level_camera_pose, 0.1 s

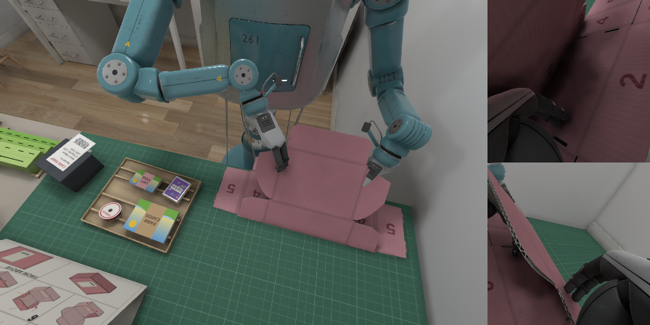R 92 508 329, 20 98 -6, 35 -13 -93, 60, tips 15 9 124, 21 86 126, 4 84 125. L 322 610 274, 6 100 3, 70 -6 72, 96, tips 15 12 123, 21 -106 124, 4 -107 124. Base. Camera 630, 1 86 52, 100 -1 0
R523627332520598494535487407060t500500500i500500500m500500500 L581652318506600503570494572096t500500500i500500500m500500500 B500500500

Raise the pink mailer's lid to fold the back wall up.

R523627332520598495535488407059i501498499m500499500 L581655319509599509570488571096m500502502
